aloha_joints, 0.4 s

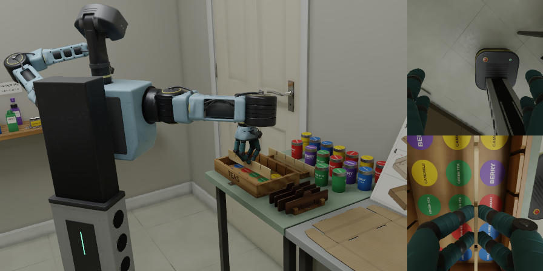R joints 92 94 -102 124 -96 84 71, 345 -390 82, -3 -3 -100, -76 65 1, 0, tips 19 -6 131, 19 8 131, -19 8 131, -19 -6 130. L joints 139 63 -111 125 -59 98 -30, 346 222 293, 0 0 -100, 0 -100 0, 112, tips 19 66 131, 19 -66 131, -19 -66 131, -19 66 131. Torso joints 666. Base. Camera -1005 -790 649, 87 37 -31, 37 -93 -7
[2.430, 1.107, -1.931, 2.187, -1.031, 1.705, -0.523, 1.00, 0.019, 0.066, 0.131, 0.019, -0.066, 0.131, -0.019, -0.066, 0.131, -0.019, 0.066, 0.131, 1.614, 1.648, -1.786, 2.172, -1.681, 1.473, 1.234, 0.00, 0.019, -0.006, 0.131, 0.019, 0.008, 0.131, -0.019, 0.008, 0.131, -0.019, -0.006, 0.130, 0.666, 0.000, 0.000, 0.000]

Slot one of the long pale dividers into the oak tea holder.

[2.429, 1.107, -1.931, 2.186, -1.031, 1.705, -0.524, 1.00, 0.019, 0.066, 0.131, 0.019, -0.066, 0.131, -0.019, -0.066, 0.131, -0.019, 0.066, 0.131, 1.598, 1.671, -1.798, 2.175, -1.691, 1.422, 1.216, 0.00, 0.019, 0.016, 0.118, 0.019, -0.023, 0.110, -0.019, -0.022, 0.111, -0.019, 0.023, 0.111, 0.666, 0.000, 0.000, 0.000]
